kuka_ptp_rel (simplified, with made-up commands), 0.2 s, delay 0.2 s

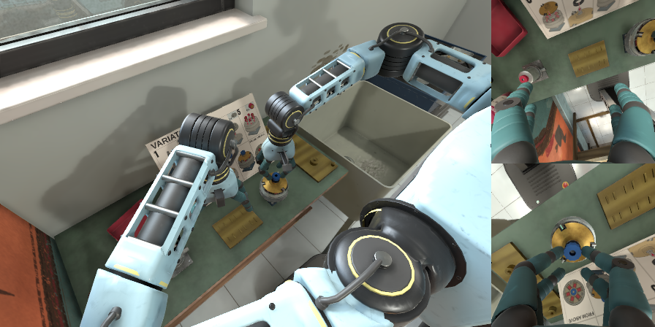R joints 95 6 -105 93 -86 75 -159, 398 57 108, 0 0 -100, 43 90 0, 23, tips 18 -20 131, 19 19 131, -19 19 131, -19 -20 131. L joints 82 81 -75 135 -86 96 -54, 344 277 196, 0 0 -100, -30 -95 0, 112, tips 19 67 131, 19 -66 131, -19 -66 131, -19 66 131. Torso joints 654. Base. Camera 99 391 684, 50 -38 -78, -59 -80 1

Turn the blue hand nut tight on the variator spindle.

R: PTP_REL {A1 0.01, A2 0.02, A3 0.00, A4 0.05, A5 0.00, A6 -0.01, A7 0.02}
R: GRIP(16.5)
R: SET_thumb({thumb_x 0.0, thumb_y 7.2, thumb_z -2.4})
R: SET_index({index_x 0.0, index_y -6.8, index_z -4.1})
R: SET_middle({middle_x 0.0, middle_y -7.5, middle_z -3.4})
R: SET_ring({ring_x 0.0, ring_y 8.5, ring_z -3.4})
